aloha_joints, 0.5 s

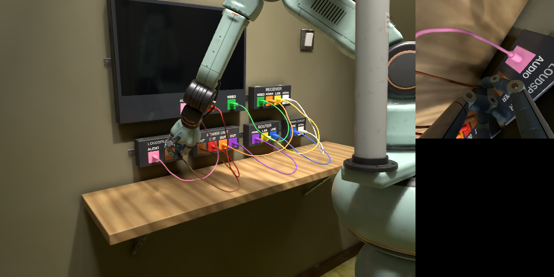R joints -38 42 108 81 -24 -50, 515 297 893, 58 0 -81, 81 -1 58, 14, tips 0 28 102, 8 -3 141, -8 -1 142. Torso joints 312. Base. Camera -368 763 1171, 81 -54 -22, -56 -83 -1
[-0.658, 0.740, 1.878, 1.418, -0.415, -0.866, 0.10, 0.000, 0.028, 0.102, 0.008, -0.003, 0.141, -0.008, -0.001, 0.142, 0.312, 0.000, 0.000, 0.000]

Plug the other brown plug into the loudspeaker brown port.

[-0.654, 0.749, 1.860, 1.434, -0.413, -0.886, 0.11, 0.000, 0.029, 0.102, -0.007, -0.001, 0.133, 0.010, -0.004, 0.130, 0.312, 0.000, 0.000, 0.000]
